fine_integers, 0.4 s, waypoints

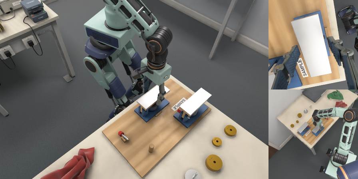R 362 -274 117, 0 0 -100, -95 31 0, 68. Camera 535 -726 777, -30 53 -79, 87 50 0
36201,-27354,11669,18442,-25427,34,6799

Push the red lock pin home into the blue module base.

34405,-31574,15040,20424,-24189,1369,3198
